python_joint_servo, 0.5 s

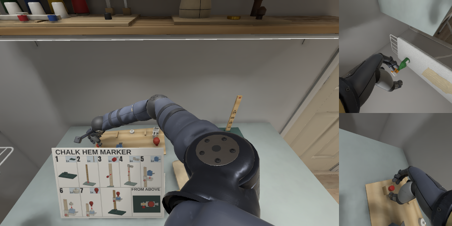R joints 70 42 -97 61 -124 36 -130, 687 -356 817, 0 0 -100, 99 -16 0, 34, tips 15 22 124, 23 71 125, 6 71 125, -10 40 66, -22 39 60. L joints 76 20 -69 99 23 -97 -25, 640 110 1128, 58 73 -37, -58 69 43, 38, tips 15 -20 125, 24 -73 125, 6 -73 125, -10 -40 66, -22 -39 59. Torso joints 733. Base. Head -63 39. Camera 89 -76 1456, 35 -69 -63, -89 -46 0
right.servo_j([1.227, 0.738, -1.701, 1.063, -2.165, 0.620, -2.262])
right.gripper.move(0.034)
right.move_thumb(0.015, 0.022, 0.124)
right.move_index(0.023, 0.071, 0.125)
right.move_middle(0.006, 0.071, 0.125)
right.move_ring(-0.010, 0.040, 0.066)
right.move_little(-0.022, 0.039, 0.060)
left.servo_j([1.332, 0.352, -1.201, 1.732, 0.395, -1.693, -0.444])
left.gripper.move(0.038)
left.move_thumb(0.015, -0.020, 0.125)
left.move_index(0.024, -0.073, 0.125)
left.move_middle(0.006, -0.073, 0.125)
left.move_ring(-0.010, -0.040, 0.066)
left.move_little(-0.022, -0.039, 0.059)
torso.move(0.733)
base.move(0.000, 0.000, 0.000)
head.move(-1.098, 0.679)

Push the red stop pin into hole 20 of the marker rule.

right.servo_j([1.211, 0.723, -1.702, 1.037, -2.168, 0.603, -2.262])
right.gripper.move(0.032)
right.move_thumb(0.015, 0.025, 0.124)
right.move_index(0.023, 0.069, 0.125)
right.move_middle(0.006, 0.069, 0.125)
right.move_little(-0.021, 0.039, 0.059)
left.gripper.move(0.039)
left.move_thumb(0.015, -0.020, 0.124)
left.move_index(0.024, -0.074, 0.126)
left.move_ring(-0.010, -0.041, 0.065)
left.move_little(-0.021, -0.039, 0.059)
head.move(-1.097, 0.680)
